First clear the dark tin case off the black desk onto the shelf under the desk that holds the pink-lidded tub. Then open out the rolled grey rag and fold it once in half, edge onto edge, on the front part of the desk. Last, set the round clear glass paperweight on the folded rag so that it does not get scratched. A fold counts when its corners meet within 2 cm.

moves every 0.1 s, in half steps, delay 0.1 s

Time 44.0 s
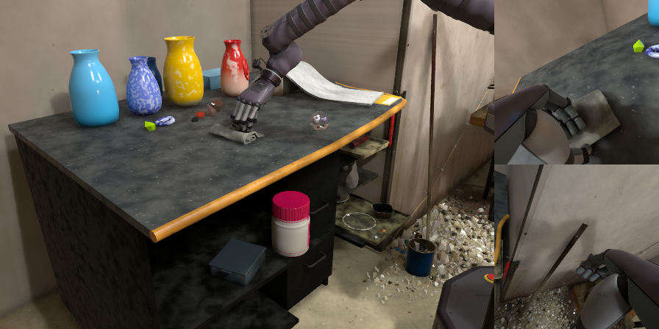C523 R702525605500600500503500600114t515476637i521609641m504609641r487610636l472611618e770453518 L499595537480598509568507573022t515477639i521440640m504440640r487439636l472436621e596493515

Lt500496500i500504500r500505500l500506499
Lt500496500i500504500m500504500r500505500l500506499
Lt500496500i500504500m500504500r500505500l500506500
Lt500496500i500505500m500504501r500505500
Lt500496500i500505500m500503501r500505500l500505500
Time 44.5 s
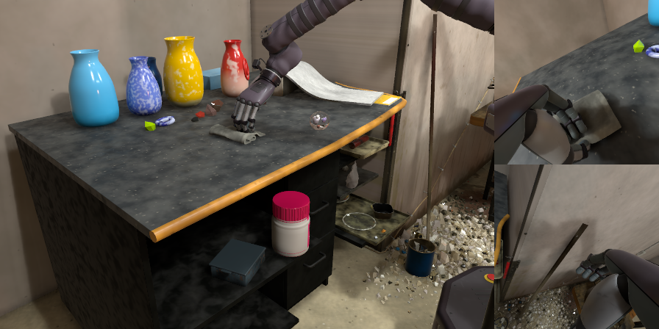C523 R702525605500600500503500600114t515476637i521609641m504609641r487610636l472611618e770453519 L498595536480598509568507573009t515470639i521446640m504447639r487448636l472447621e596493515

Lt500496500i500505500m500503501r500505500l500506500
Lt500496500i500505500m500504501r500505500
Lt500496500i500505500m500504501r500505500l500505500
Lt500495500i500506500m500504501r500505500
Lt500493499i499507499m500504500
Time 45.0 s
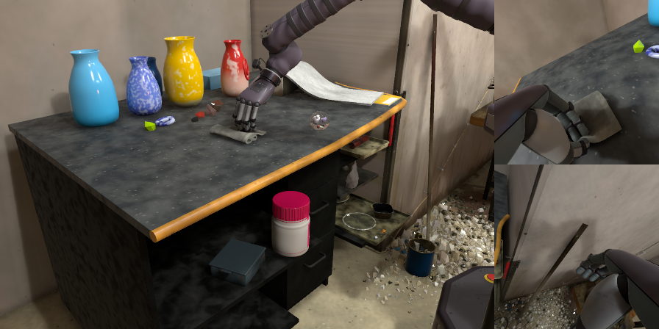C523 R702525605500600500503500600114t515476637i521609641m504609641r487610636l472611618e770453518 L498595536480598509568507573001t515468640i522452641m504452640r487455636l472454621e596493515

Lt500493498i499504498m500501500
Lt501486496i498508496m500503499
Lt501480494i498511495m500504499
Lt502480494i498512495m500504499
Lt502480493
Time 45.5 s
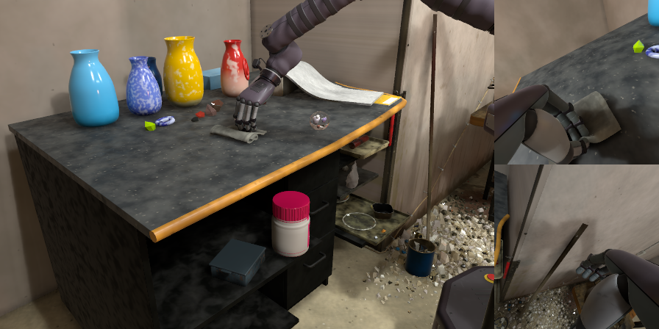C523 R702525605500600500503500600114t515476637i521609641m504609641r487610636l472611618e770453519 L498595537480598509568507573000t515467641i521453642m504454640r487458636l472456621e596493515

hold
hold
L505498496
L504486491
L501466481
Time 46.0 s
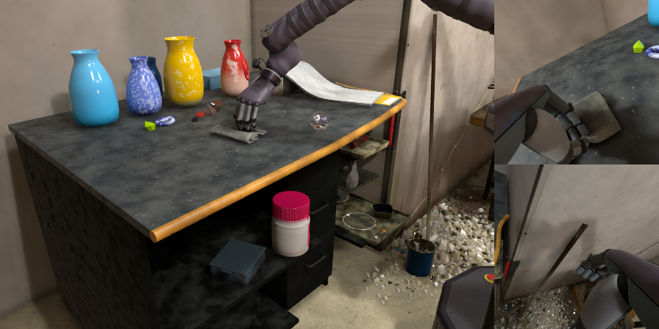C523 R702525605500600500503500600114t515476637i521609641m504609641r487610636l472611618e770453519 L498595537480598509568507573000t515467640i521453642m504454640r487458636l472456621e596493515

L498442472m501504498
L494420462e516454472
L493408457
L492406451
L490406444
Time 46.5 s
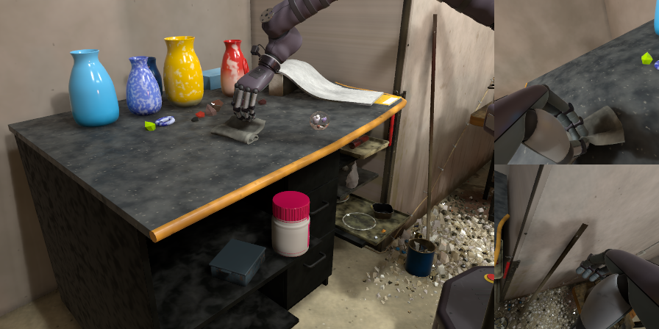C523 R702525605500600500503500600114t515476637i521609641m504609641r487610636l472611618e770453518 L498582530480598509568507573000t515466640i521453642m504454640r487458636l472456621e599485511

L487412431501502498500
L484416417502504497500
L482424405505506496500
L481430400505506496500
L480434399505506496500
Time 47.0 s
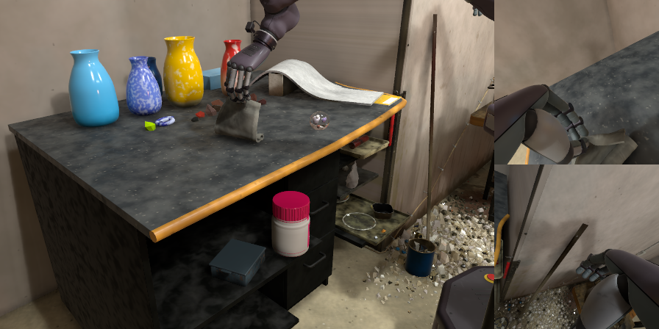C523 R702525605500600500503500600114t515476637i521609641m504609641r487610636l472611618e770453518 L494566515482598511569505572000t515466640i521453642m504454640r487458636l472456621e602476500

L481438400505506496500
L482440405e504484435
L484446414504504498500e501490438
L489456432504504498500e500494447
L492470451e499498463
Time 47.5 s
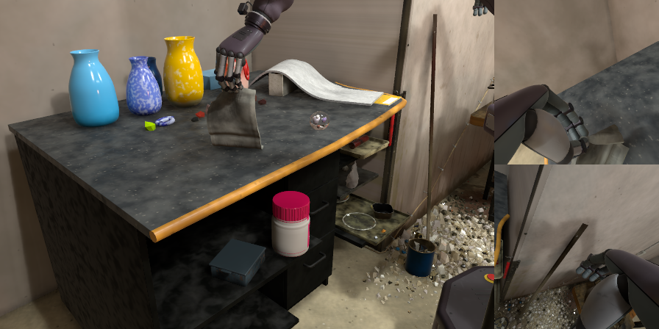C523 R702525605500600500503500600114t515476637i521609641m504609641r487610636l472611618e770453519 L490554497485598514572501569000t515466640i521453642m504454640r487458636l472456621e604471487

L496482473
hold
hold
hold
hold
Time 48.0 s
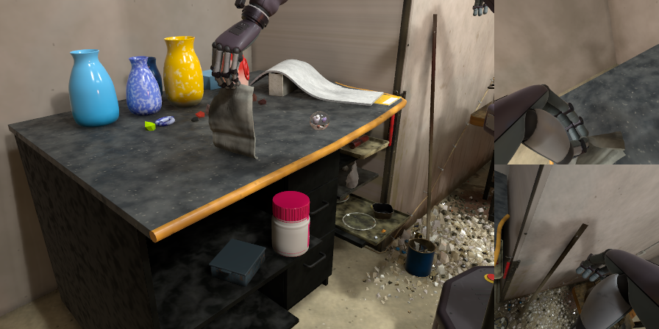C523 R702525605500600500503500600114t515476637i521609641m504609641r487610636l472611618e770453519 L489551492486598515573500569000t515466640i521453642m504454640r487458636l472456621e604471483

hold
L502498497
hold
hold
L502498497
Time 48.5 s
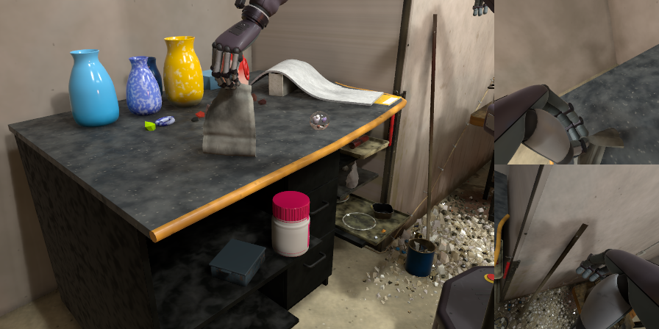C523 R702525605500600500503500600114t515476637i521609641m504609641r487610636l472611618e770453519 L489551492486598515573500569000t515466640i521453642m504454640r487458636l472456621e604471483

hold
hold
hold
L508502503
L515506510
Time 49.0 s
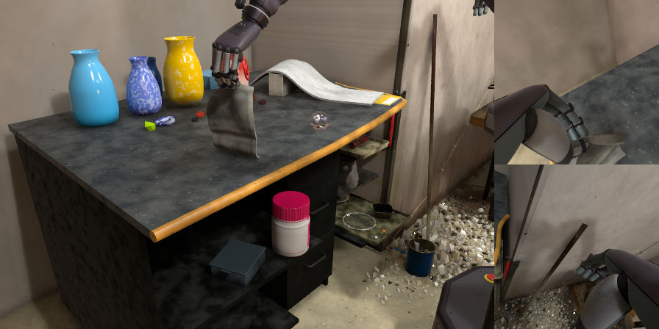C523 R702525605500600500503500600114t515476637i521609641m504609641r487610636l472611618e770453519 L489551492486598515573500569000t515466640i521453642m504454640r487458636l472456621e604471483

L527514524
L538522533
L547532542502500497500
L553542546505502493500
L555550547510504490500
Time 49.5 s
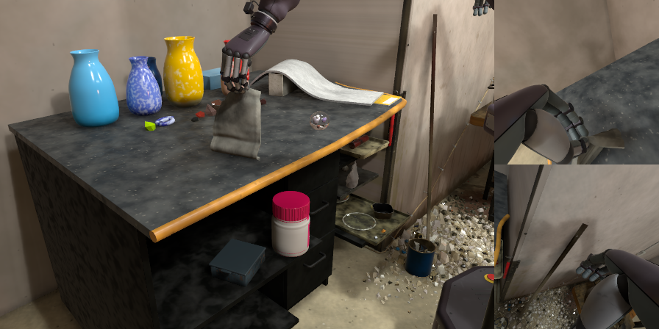C523 R702525605500600500503500600114t515476637i521609641m504609641r487610636l472611618e770453518 L496556498486598516573499569000t515466640i521453642m504454640r487458636l472456621e606468484

L555556547513504485500
L555564547519506479500
L555570547521506476500m500504498e484514482
L555572547523508477500e479520471
L554568549522506479500e476524464
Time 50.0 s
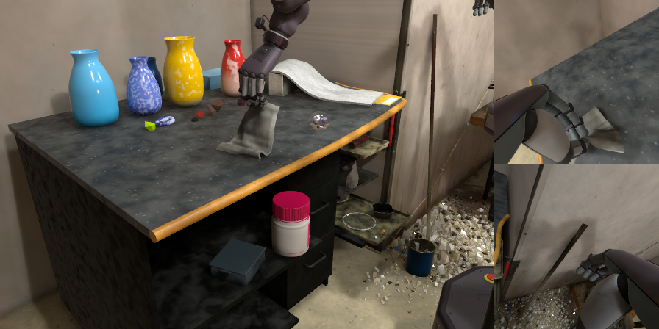C523 R702525605500600500503500600114t515476637i521609641m504609641r487610636l472611618e770453519 L507569509499596527574483565000t515466640i521453642m504454640r487458636l472456621e606468484

L555564547520506482500e478524465
L555558547516504484500e479522471
L557552548e486514488
L557548551506502495500
L557544551
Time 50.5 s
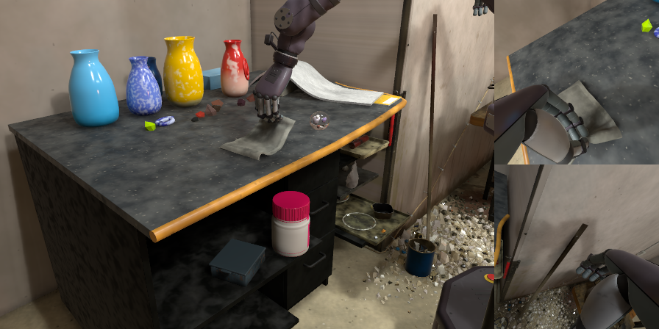C523 R702525605500600500503500600114t515476637i521609641m504609641r487610636l472611618e770453519 L519582519511592537573468560000t515466640i521453642m504454640r487458636l472456621e602472478

L554540549
L542536538
L529534525
L514532507
L502528497
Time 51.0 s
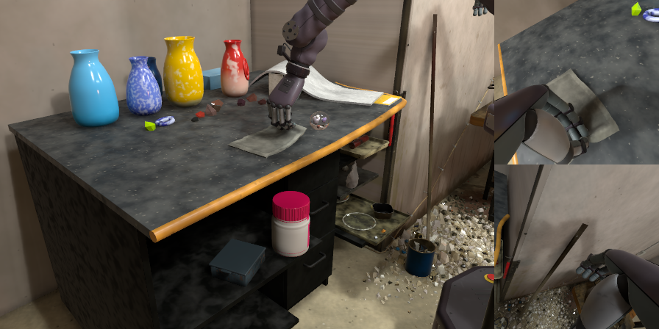C523 R702525605500600500503500600114t515476637i521609641m504609641r487610636l472611618e770453519 L527590528511592538573467559000t515466640i521453642m504454640r487458636l472456621e602473482

L495520489
L492512490
Lt501488495i499506496m500500499r500495501l500495500
Lt500500498i500495498m500492500r500490500l500490500
Lt500509499i500488499m500486501r500484500l500485500
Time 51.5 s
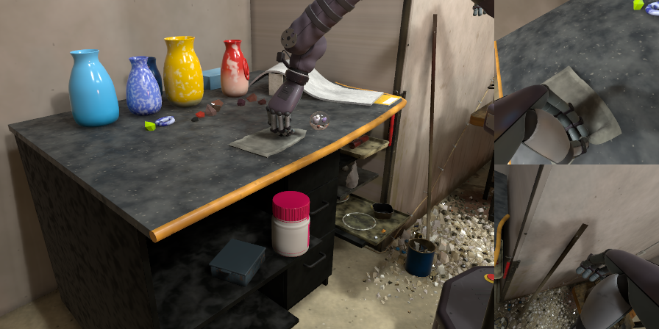C523 R702525605500600500503500600114t515476637i521609641m504609641r487610636l472611618e770453519 L526594527511592538573467559000t515466640i521452641m504453640r487455636l472453621e599476482

Lt500511500i500487499m500486501r501490499l501490500
Lt500511501i500490500m500492501r500490500l500492500
Lt500504500i500496500m500495500l500494500
Li500500501m500497501
L501498498m500496501
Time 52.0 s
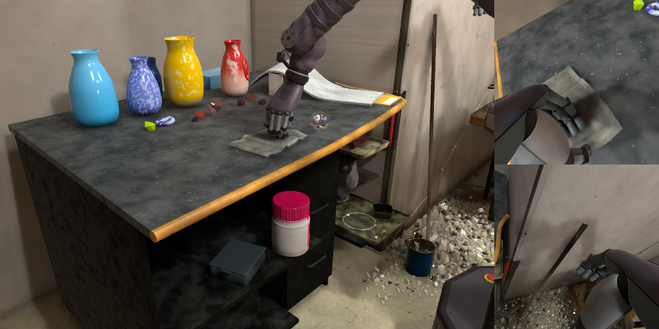C523 R702525605500600500503500600114t515476637i521609641m504609641r487610636l472611618e770453519 L526594527511592538573467559023t515477639i521439640m504440640r487440635l472437621e599476482

L501494498499500502500i500501500
L503488499495498504500r500499501
L504476501489496512500m500498502
L508462503483496518500
L508450503480494523500m500502500
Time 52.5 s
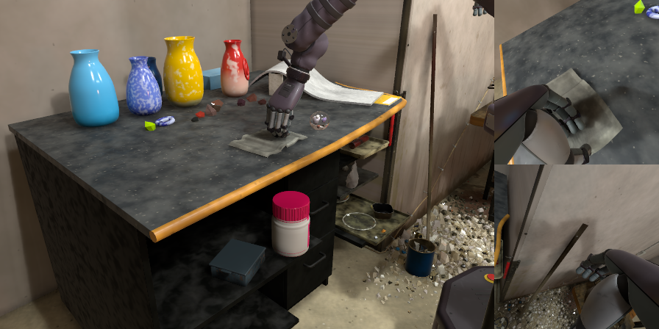C523 R702525605500600500503500600114t515476637i521609641m504609641r487610636l472611618e770453519 L526592527508594534574471561023t515477639i521440641m504437641r487438636l472436621e601474484

L507444505476492525500
L505444503476492525500m500502499
L505448503476492525500
L504458501482494519500
L503470502488496514500
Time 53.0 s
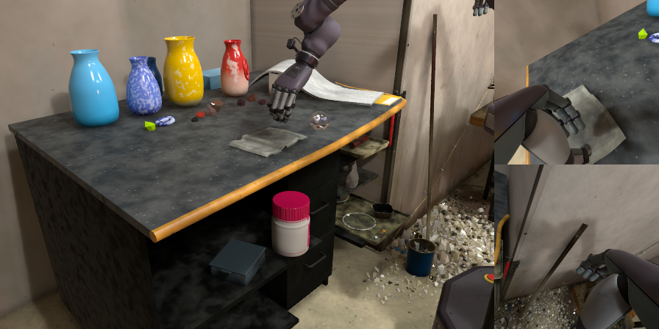C523 R702525605500600500503500600114t515476637i521609641m504609641r487610636l472611618e770453519 L527582527491598519573494568022t515477639i521440641m504439641r487438636l472436621e608468491

hold
hold
L501496498499500502500
hold
hold
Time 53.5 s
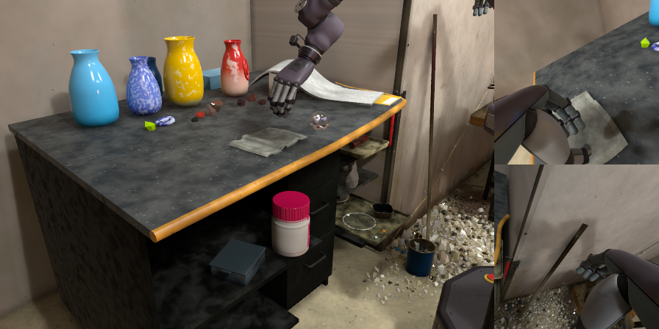C523 R702525605500600500503500600114t515476637i521609641m504609641r487610636l472611618e770453519 L526579527486598515573500569022t515477639i521440641m504439641r487438636l472436621e609466493

hold
L506506502499498502500
L508516506498496503500
L513534509495492504500
L515548513494490505500
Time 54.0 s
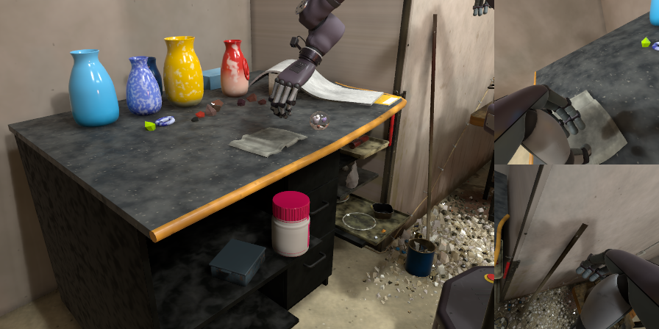C523 R702525605500600500503500600114t515476637i521609641m504609641r487610636l472611618e770453519 L527581527485598514572501570022t515477639i521440641m504439641r487438636l472436621e609467494

L516560516494488505500
L515564513494490505500
L510556510497492505500
L507544505
L503528499
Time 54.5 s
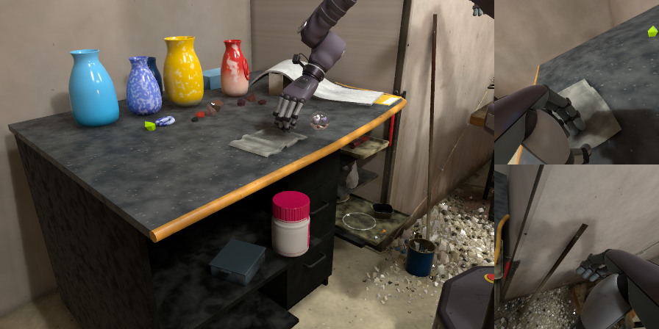C523 R702525605500600500503500600114t515476637i521609641m504609641r487610636l472611618e770453519 L529593530481598509567506574022t515477639i521440641m504439641r487438636l472436621e604474501

L503518499
L503508499
hold
hold
Lt500496500i500505500m500504500r500505500l500505500
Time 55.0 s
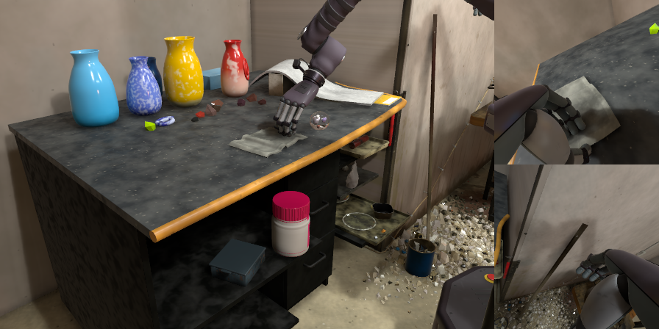C523 R702525605500600500503500600114t515476637i521609641m504609641r487610636l472611618e770453518 L529595530480598509566507575022t515477639i521440641m504440640r487439636l472436621e602476502

hold
Li500505500m500504501r500505500l500505500
Lt500496500i500505500m500503501r500505500l500505500
Li500505500m500503501r500505500l500505500
Lt500497500i500505500m500504501r500505500l500505500
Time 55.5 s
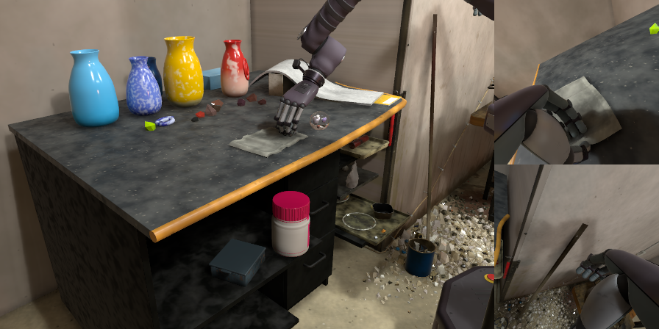C523 R702525605500600500503500600114t515476637i521609641m504609641r487610636l472611618e770453519 L529595530480598508566507575011t515472639i521446641m504445640r488445636l472443621e602476502

Lt500496500i500505500m500504501r500505500l500505500
Li500505500m500503501r500504500l500505500
Lt500496500i500506500m500503501r500504500l500505500
Lt500496500i500506499m500503501r500504500l500505500
Lt500495500i500506499m500503501r500504500l500505500
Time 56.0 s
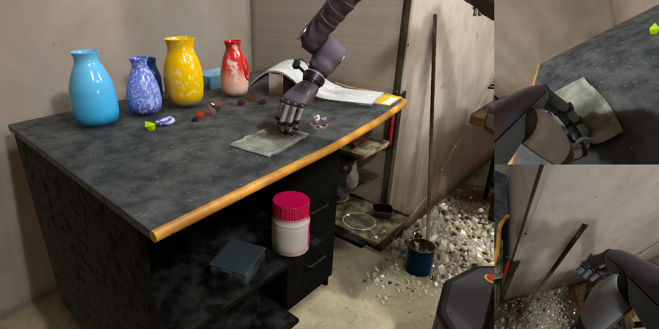C523 R702525605500600500503500600114t515476637i521609641m504609641r487610636l472611618e770453519 L529595530480598509566507575002t515469640i521453642m504451640r488452635l472451621e602476502

Lt500497500m500504501r500504500
Lt500495498m500499500r500504500
L504506501t501488496i498508496m500501499
Lt501481494i498511495m500502499
Lt502480494m500503499
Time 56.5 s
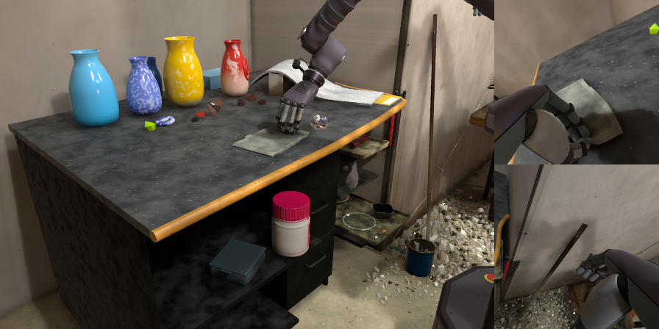C523 R702525605500600500503500600114t515476637i521609641m504609641r487610636l472611618e770453519 L529595530480598509566507575001t515469640i522454642m504453639r488458635l472455621e602476502

Lr500500501
hold
Li497512494
Lt501481494
hold
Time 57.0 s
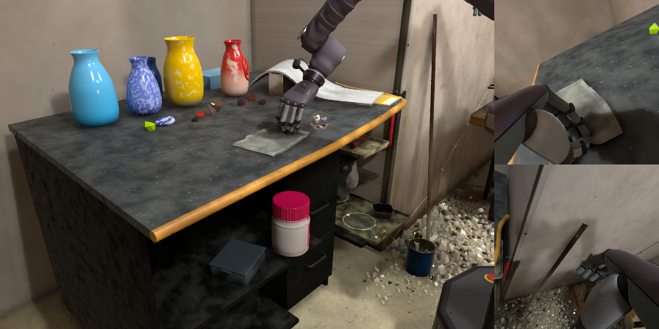C523 R702525605500600500503500600114t515476637i521609641m504609641r487610636l472611618e770453519 L529595530480598509566507575000t515468640i523454642m504453639r488458635l472455621e602476502

hold
L501498496502500497500
L497490491506500495500
L491476482512498489500
L483460472517496485500
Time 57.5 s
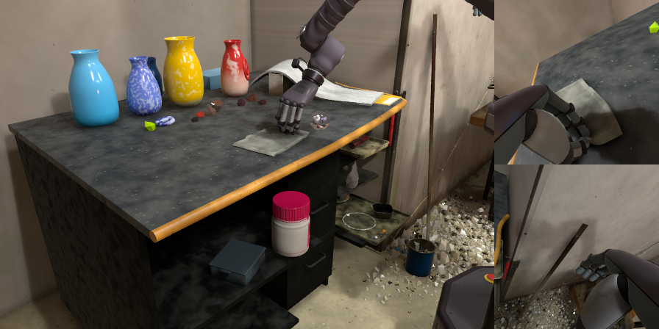C523 R702525605500600500503500600114t515476637i521609641m504609641r487610636l472611618e770453519 L529595530482598510566505575000t515468640i522454642m504454639r488458636l472455621e602476501

L473448462524498480500
L466446455529500476500
L458452447531504475500
L455460442534506475500
L451470440534508475500
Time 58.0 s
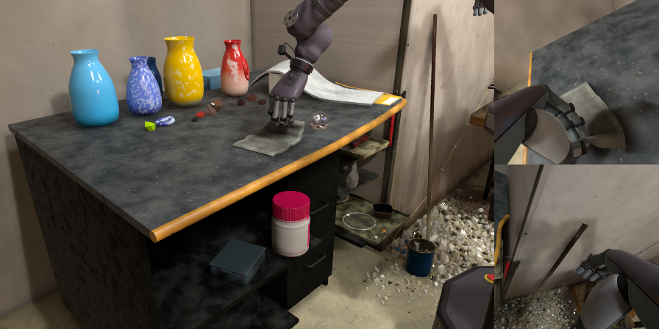C523 R702525605500600500503500600114t515476637i521609641m504609641r487610636l472611618e770453518 L523586522497596526565482574000t515468640i522454642m504454639r488458636l472455621e604471490

L448480438534510475500
L448494438534510475500e462550399
L449506436536510476500e455572392
L451518437537508474500e450594388
L452526438537508474500e450610396
